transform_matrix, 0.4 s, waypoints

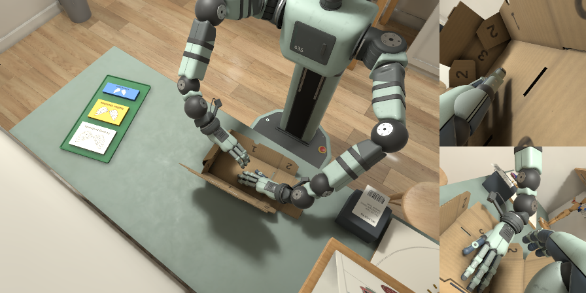R 554 -31 962, 2 20 -98, 10 97 21, 81, tips 13 -30 90, 18 106 92, 3 107 94, -11 108 91. L 555 93 818, 3 -26 -97, -4 97 -26, 25, tips 46 -87 62, 23 -120 81, 4 -129 85, -14 -121 82. Base. Camera 952 234 1878, -38 -30 -88, -58 82 -3
right matrix: -0.994 0.103 0.020 0.554 0.105 0.973 0.205 -0.031 0.001 0.206 -0.979 0.962; gripper: 0.081; thumb: 0.013 -0.030 0.090; index: 0.018 0.106 0.092; middle: 0.003 0.107 0.094; ring: -0.011 0.108 0.091
left matrix: -0.998 -0.044 0.035 0.555 -0.052 0.965 -0.256 0.093 -0.022 -0.258 -0.966 0.818; gripper: 0.025; thumb: 0.046 -0.087 0.062; index: 0.023 -0.120 0.081; middle: 0.004 -0.129 0.085; ring: -0.014 -0.121 0.082
base: 0.000 0.000 0.000

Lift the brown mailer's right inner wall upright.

right matrix: -0.860 0.507 0.055 0.522 0.504 0.830 0.240 -0.059 0.076 0.234 -0.969 0.990; thumb: 0.013 -0.017 0.099; index: 0.018 0.089 0.104; middle: 0.003 0.089 0.105; ring: -0.011 0.090 0.102
left matrix: -0.999 -0.041 0.004 0.548 -0.041 0.983 -0.176 0.096 0.003 -0.176 -0.984 0.801; gripper: 0.010; thumb: 0.047 -0.087 0.062; index: 0.022 -0.116 0.086; middle: 0.009 -0.099 0.106; ring: -0.015 -0.119 0.084
